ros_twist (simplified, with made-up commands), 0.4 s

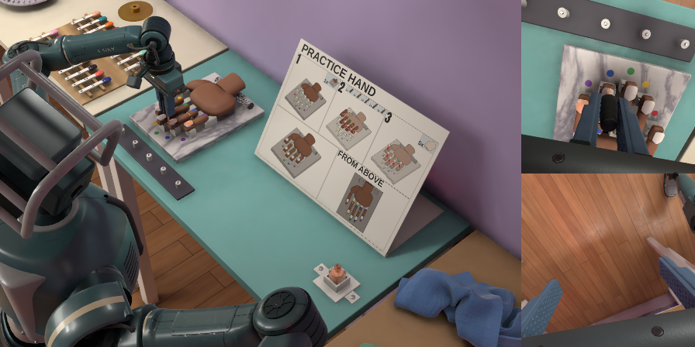R 58 -590 950, 0 0 -100, 0 100 0, 110. L 356 424 889, 0 1 -100, -26 97 1, 18. Base. Camera 32 -912 2045, 27 65 -72, 91 -41 -3

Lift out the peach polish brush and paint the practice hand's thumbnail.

right_twist: {linear: {x: 0.000, y: 0.000, z: 0.000}, angular: {x: 0.00, y: 0.00, z: 0.00}}
right_gripper: {position: 0.110}
left_twist: {linear: {x: 0.007, y: -0.006, z: 0.009}, angular: {x: 0.00, y: 0.00, z: 0.00}}
left_gripper: {position: 0.008}
cmd_vel: {linear: {x: 0.000, y: 0.000}, angular: {z: 0.000}}
